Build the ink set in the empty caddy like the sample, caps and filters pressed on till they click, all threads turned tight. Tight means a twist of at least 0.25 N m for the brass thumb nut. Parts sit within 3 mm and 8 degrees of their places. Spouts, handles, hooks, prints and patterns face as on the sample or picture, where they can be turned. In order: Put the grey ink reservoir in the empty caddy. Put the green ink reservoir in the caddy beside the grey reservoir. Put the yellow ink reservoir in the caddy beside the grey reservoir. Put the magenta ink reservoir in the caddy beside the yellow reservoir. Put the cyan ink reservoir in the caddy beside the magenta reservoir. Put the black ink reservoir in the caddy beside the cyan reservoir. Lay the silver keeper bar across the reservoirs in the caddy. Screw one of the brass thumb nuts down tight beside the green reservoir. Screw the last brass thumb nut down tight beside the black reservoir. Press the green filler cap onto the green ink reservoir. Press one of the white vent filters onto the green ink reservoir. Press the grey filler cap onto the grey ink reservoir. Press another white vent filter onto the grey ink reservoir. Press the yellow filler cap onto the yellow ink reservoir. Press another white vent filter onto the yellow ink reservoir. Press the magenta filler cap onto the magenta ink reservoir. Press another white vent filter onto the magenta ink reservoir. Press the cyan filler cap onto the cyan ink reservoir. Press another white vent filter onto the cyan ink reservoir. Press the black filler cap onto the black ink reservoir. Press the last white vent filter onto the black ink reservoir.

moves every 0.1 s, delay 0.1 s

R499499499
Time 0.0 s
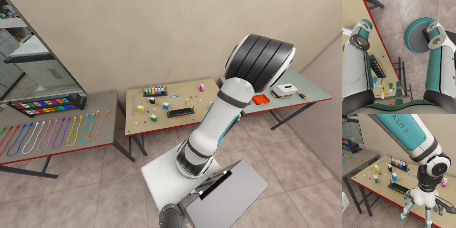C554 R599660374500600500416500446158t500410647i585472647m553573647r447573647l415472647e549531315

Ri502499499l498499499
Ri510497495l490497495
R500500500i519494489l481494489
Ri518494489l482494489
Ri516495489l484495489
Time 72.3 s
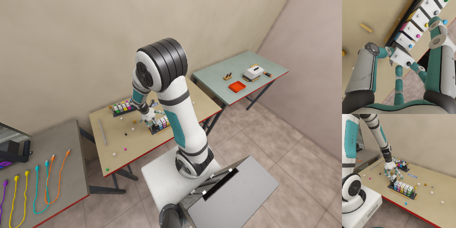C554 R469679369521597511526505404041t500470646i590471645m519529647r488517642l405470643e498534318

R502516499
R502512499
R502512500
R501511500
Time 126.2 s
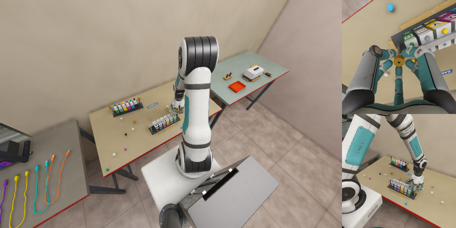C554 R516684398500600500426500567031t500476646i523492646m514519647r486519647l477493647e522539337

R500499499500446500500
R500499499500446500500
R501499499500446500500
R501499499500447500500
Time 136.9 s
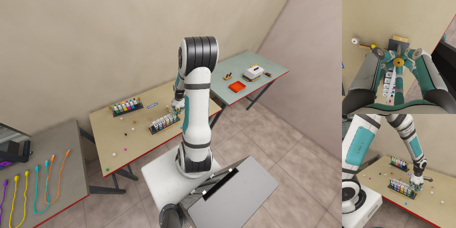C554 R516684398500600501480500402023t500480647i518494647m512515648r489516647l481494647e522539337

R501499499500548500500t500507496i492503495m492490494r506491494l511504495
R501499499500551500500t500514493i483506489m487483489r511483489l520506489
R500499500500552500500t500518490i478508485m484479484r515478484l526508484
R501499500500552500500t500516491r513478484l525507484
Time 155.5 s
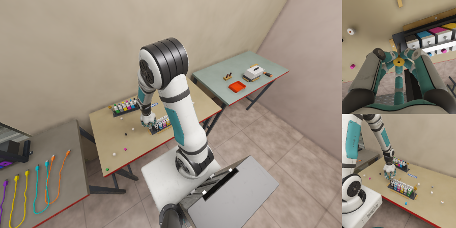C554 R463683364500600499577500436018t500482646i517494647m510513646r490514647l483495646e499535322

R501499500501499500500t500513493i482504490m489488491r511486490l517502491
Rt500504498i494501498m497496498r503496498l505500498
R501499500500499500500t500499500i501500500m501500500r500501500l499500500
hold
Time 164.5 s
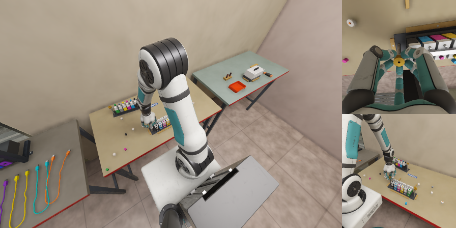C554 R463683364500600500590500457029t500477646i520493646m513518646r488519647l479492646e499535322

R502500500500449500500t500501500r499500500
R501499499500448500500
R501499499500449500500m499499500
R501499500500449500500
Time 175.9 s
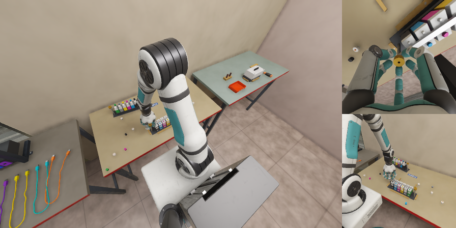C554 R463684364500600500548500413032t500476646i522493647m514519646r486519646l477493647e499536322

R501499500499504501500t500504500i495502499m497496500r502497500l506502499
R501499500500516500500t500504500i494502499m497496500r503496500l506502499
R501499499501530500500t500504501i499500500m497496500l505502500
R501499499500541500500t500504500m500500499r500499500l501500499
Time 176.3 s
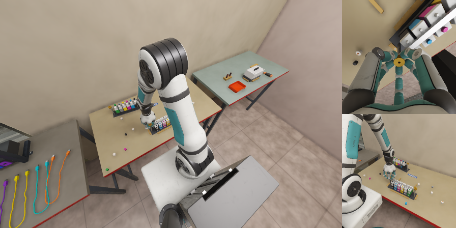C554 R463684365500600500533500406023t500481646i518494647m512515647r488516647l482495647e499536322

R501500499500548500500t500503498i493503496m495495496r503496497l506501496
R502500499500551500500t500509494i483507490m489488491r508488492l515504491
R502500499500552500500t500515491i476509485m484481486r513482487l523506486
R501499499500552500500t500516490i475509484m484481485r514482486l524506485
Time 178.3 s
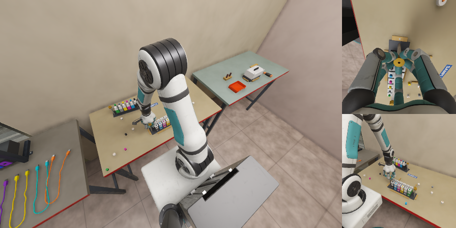C554 R463684364501600500536500593019t500483646i516494646m511514646r489514646l484495646e499536322

R502499500500554500500
R502499500500554500500
R502498500500554500500
R502499500500554500500
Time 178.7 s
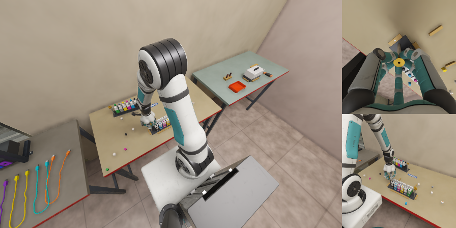C554 R463684365500600499596500530019t500483646i516494646m511514646r489514646l484495646e499536322

R502499500501554500500i478512484m486481486r516485487l524504485
R502498499501553500500
R502499499500548500500
R502499500500539500500
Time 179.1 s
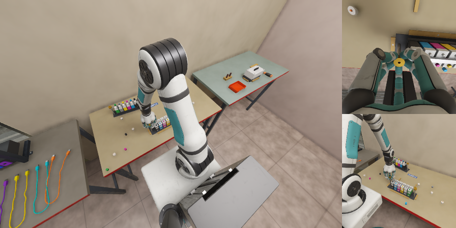C554 R463684364500600500589500455019t500483646i516494646m511514646r489514646l484495646e499536322

R502498500500523500500
hold
Rt500513493i481511487m487484488r513487490l521502488
Rt500514491i479512485m486482486r515485488l523503486
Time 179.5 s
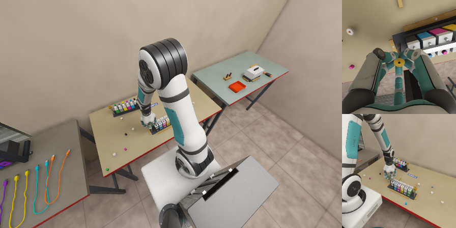C554 R463684365500600500578500438019t500483646i516494646m511514646r489514646l484495646e499536322

Rt500512494i482509489m488486490r512488491l519503490
Rt500504498i494503497m496495497r504496497l507501497
Rt500499500i500499500m501500500r500500499l500500499
R501499499500499500500i501500500r500501500l500500499
Rt500500499m501500499l500500499
R501499499500498500500t500500499i500500499m500501499r500501499l500500499
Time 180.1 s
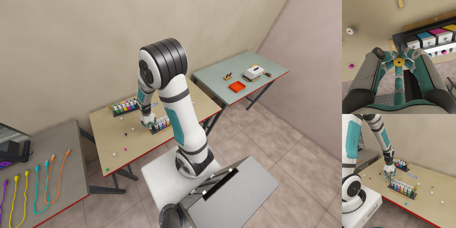C554 R463684364500600500579500438023t500481646i518493647m512515647r488515646l482495646e499536322

R502499500500496501500t500497500i502499499m501502500r499502500l498499500
R502499500500485501500t500496500i503499499m502503500r498504500l496499500
R501499500500471500500r499503500l497499500
R501499499500459500500i503500500r499501500
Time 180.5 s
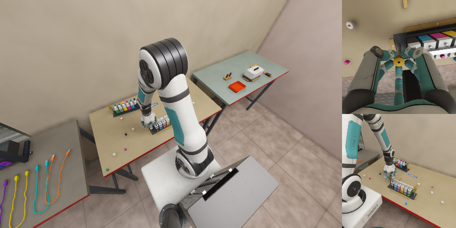C554 R463684364500600500588500452028t500478646i520492646m513517646r487518646l479494646e499536322

R501499499500452500500l499499500
R502499500500449500500m500501500r500500501
R501499500500447500500t500499500
R501500500500446500500r500501500l499499500
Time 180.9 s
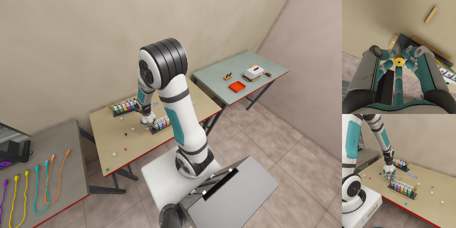C554 R463684364500600500598500521031t500477646i522492646m514519646r486519646l478493646e499536322

R501500500500446500500t500499501
R502499500500446501500
R502499500499446501500
R501499499500447500500
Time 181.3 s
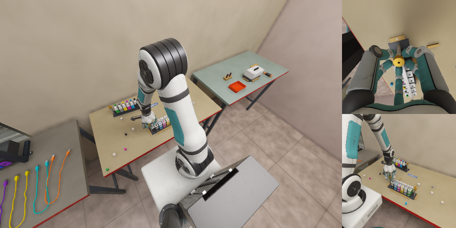C554 R463684365500600500543500590032t500476647i523492646m514519646r486519646l477492646e499536322

R501499500500446500500
R501499499500446500500
R502499500500446500500
R501499500500446500500
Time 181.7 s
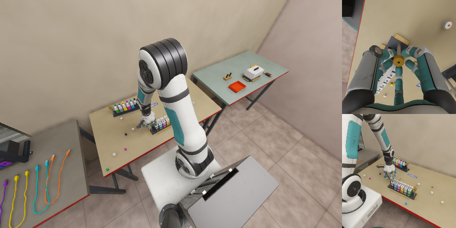C554 R463684364500600500465500594032t500476647i523492646m514519646r486519646l477492646e499536322

R501499500500446500500
R501499499500446500500
R502499499500447500500
R502499500500448500500
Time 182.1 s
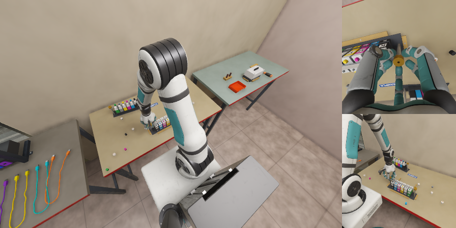C554 R463684364500600500413500549032t500476647i523492646m514519646r486519646l477492646e499536322

R501499500500448500500
R501500500500449500500
R501500499500449500500
R502499499500448500500
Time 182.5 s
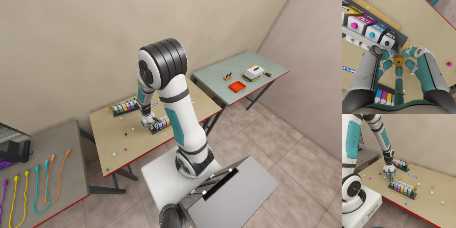C554 R463684364500600500406500465032t500476647i523492646m514519646r486519646l477492646e499536322

R502499499500448500500
R502499500500449500500
R501499500500449500500
R501499500500448500500
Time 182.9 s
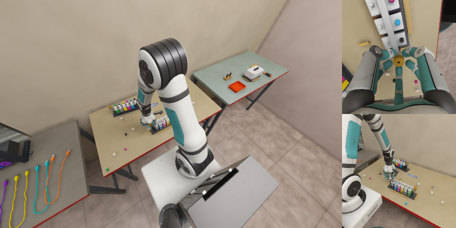C554 R463684364500600500449500414032t500476647i523492646m514519646r486519646l477492646e499536322

R501499500500448500500
R502499500500450501500
R502499500500454501500
R501499499500461500500
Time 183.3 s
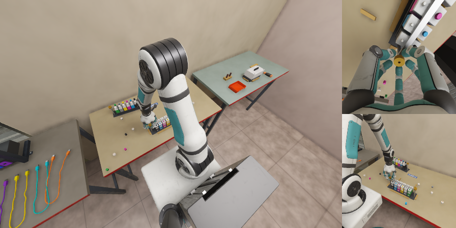C554 R463684365500600500521500402032t500476647i523492646m514519646r486519646l477492646e499536322

R501499499500477500500
hold
hold
R501499500500500500500
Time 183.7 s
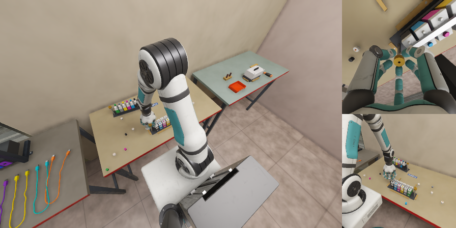C554 R463684364500600500548500412032t500476647i523492646m514519646r486519646l477492646e499536322

R501499500t500502499i499501500m499499500r500499500l501500500
Rt500505499i496502500m497496500r502497500l504501500
R502499500500501500500t500505500
R502499500500502500500i496501500m497496500r503497500l504502500
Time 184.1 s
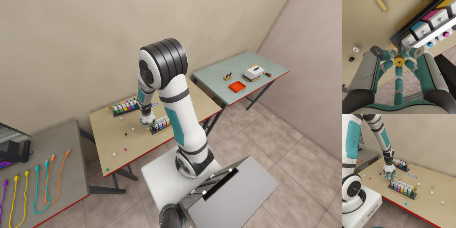C554 R463684364500600500548500412027t500479646i521493646m513517647r487518646l479493646e499536322

R501499500500504500500t500504500i496501500m497496500r503497500l504502500
R501499499500516500500t500499500i496501500m500500499r503497500l504502500
R501500499500530500500i495502500m500500499r499500500l504501500
R502500499500541500500t500505498i495502498m495494497r502496498l504501498
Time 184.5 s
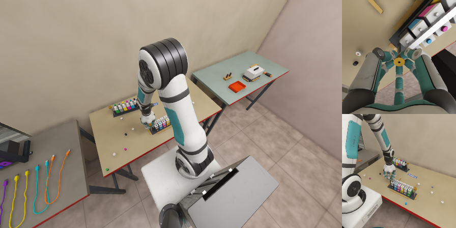C554 R463684365500600500532500405024t500480647i518494647m512516647r489516647l482495647e499536322

R502500500500548500500t500512494i486505491m490486492r508488492l513504492
R501500499500551500500t500517491i479508485m485480486r513481487l521506486
R501499499500552500500t500517490i478508484m485479484r513480485l523506484
R501499500500552500500i479509485m486480485l522506485
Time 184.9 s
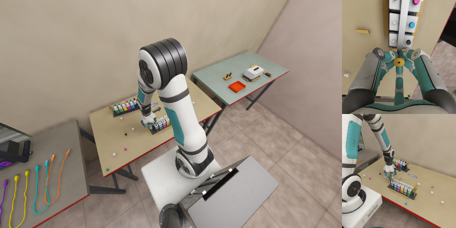C554 R463684364500600500454500411019t500482646i515493646m510514646r491515646l483495646e499536322

R501499500500552500500i480510486r511481486
R501498500501552500500l522505486
R501499500501551500500m485481485
R501499500500551501500
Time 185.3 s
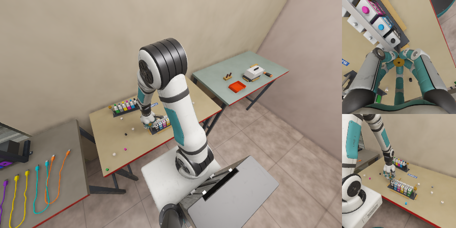C554 R463684364501600500408501460019t500482646i515493646m511513646r491515645l483496646e499536322

R501498500500552501500
R501499500500552500500i480511486r510480487
R501499500500552500500
R501498500500552500500
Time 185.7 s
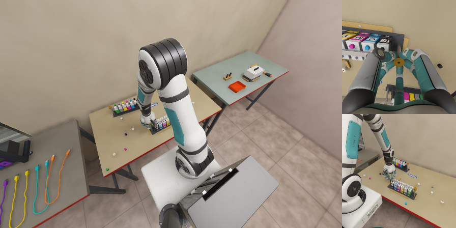C554 R463684365500600500406500535019t500482646i515493646m510513646r491515645l483496646e499536322

R502499500500552500500
R502499500500552500500i481511487r509479487l523504486
R502498499500552500500
R502499499500552500500
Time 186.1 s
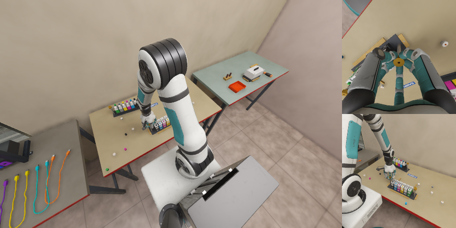C554 R463684365500600500457500590019t500482646i515493646m510513646r491515646l483496646e499536322

R501499499500552500500
R501499499500552500500i481512487m484481485r508479486l523503486
R502499499500553500500
R502499499500554500500i482514487m483482485r507478486l523501486
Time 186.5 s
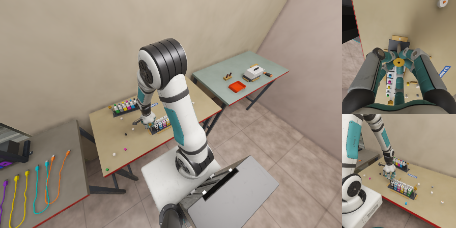C554 R463684364500600500542500591019t500483646i515491646m512512646r492516646l483497646e499536322

R501499499500555500500
R501498500501555500500i484518487m480485485r505476486l524497486
R501498500501554500500t500516491i484520487m477486485l523494487
R501498500500552500500i485522487m476487484l523492487
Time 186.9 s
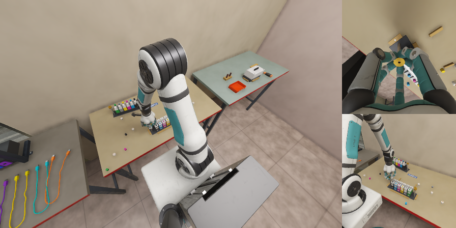C554 R463684364500600500590500543018t500483646i514489646m515510646r493515645l484500645e499536322

R501498500500540500500m475488484r504477487l524490487
R501499500500496500500i485524487m474488484l524489487
Rl524487487
Ri485524486m474488483l524487486
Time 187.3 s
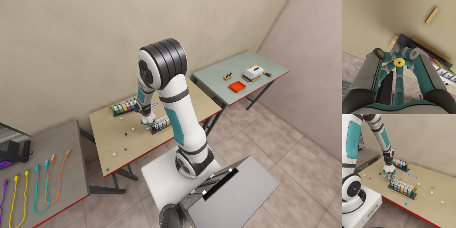C554 R463684364500600500598500521018t500483646i515490646m513511646r490514645l483498646e499536322

hold
hold
R502499499500512500500m475488483
R502499499500523500500
R502499499500528500500i485523486m473488483r507478486
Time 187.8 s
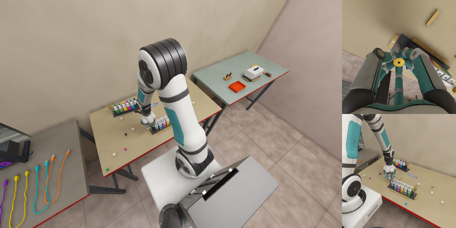C554 R463684364500600500599500511018t500483646i514490646m513511646r490514645l483497645e499536322

R502499499500527500500
R502499499500517500500l523497486
R502500498500507500500i491513492m476487483l515518489
R501500497t500512493i492508494m479489484r511475484l512520490
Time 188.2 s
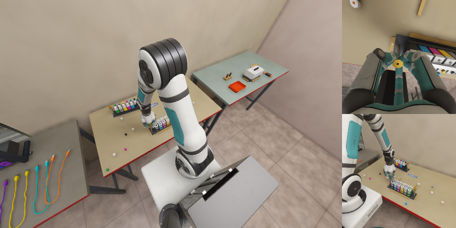C554 R463684365500600500598500482017t500486645i512500643m508511645r487517647l492483642e499536322

Rm479489485
Rl513516489
R501499499500500500500i493507494
hold
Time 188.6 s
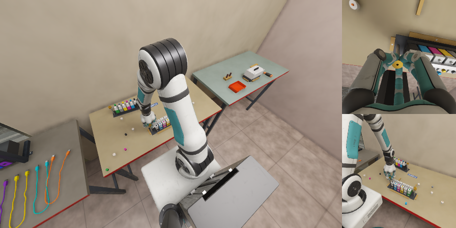C554 R463684365501600500598499481017t500486644i512500643m509511645r487518647l491485643e499536322

Ri483502489m480490487r513475484l513517490
Ri486502491
Rt500509495i488502493m483491489r512478487l512514491
R501500497t500504498i496502498m493496496r505490496l505506497
R501500496t500499500i501501500m500501500r500499500l499500500
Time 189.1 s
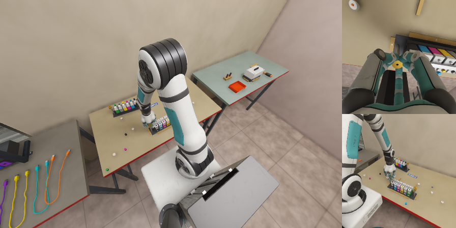C554 R463684365501600500598499481018t500486645i511498644m509511645r487518647l491485643e499536322

R502500495i501501500m500501500r499500500l498500500
Rt500499499i501500499r499500500l497501500
Rt500499499m499501499r499500500l496501500
Rt500498499i501500499m499502499r498502500l495501500
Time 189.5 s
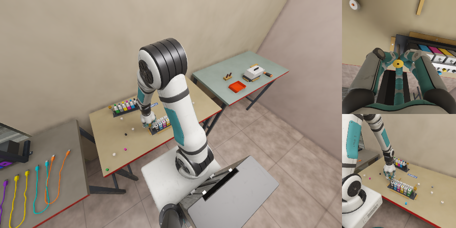C554 R463684365500600500598500481023t500483645i515498644m512513646r486519647l488484643e499536322

Rt500494500i506498500m502507499r496504500l491501501
Rt500488501i512495501m505512500r495507500l486503503
R502499499500500500500t500483501i517492501m508515499r494508499l483503503
R501499500t500487501i515493501m507511500r494508499l485503502
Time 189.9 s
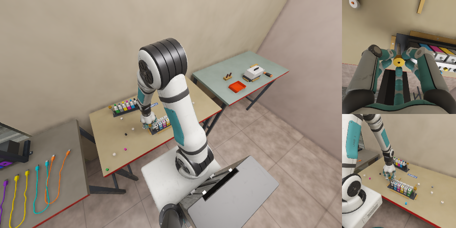C554 R463684364501600500598499481038t500474645i523495645m515521646r483524647l478487645e499536322

Rt500494501i508496501m504506501r497505500l491502501
Rm502502501r499502500
Rm501500501r501499500
Ri500500501
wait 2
